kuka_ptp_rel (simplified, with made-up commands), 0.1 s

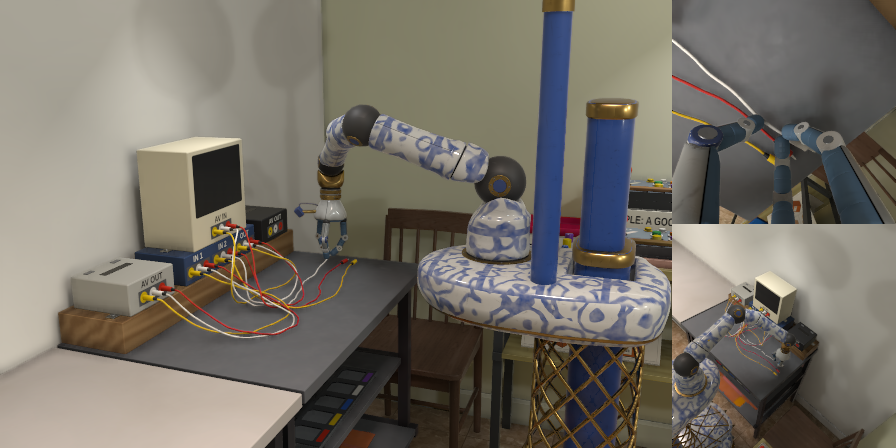R joints -9 66 -56 83 61 68 23, 559 -188 39, -1 10 -100, 13 -99 -10, 17, tips 0 -34 147, 8 2 145, -8 2 145. Torso joints 542. Base. Camera -210 1569 608, 38 -89 -25, -92 -39 -2

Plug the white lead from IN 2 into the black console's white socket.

PTP_REL {A1 -1.17, A2 -1.00, A3 -0.29, A4 1.11, A5 -0.95, A6 -1.51, A7 -3.04}
GRIP(2.3)
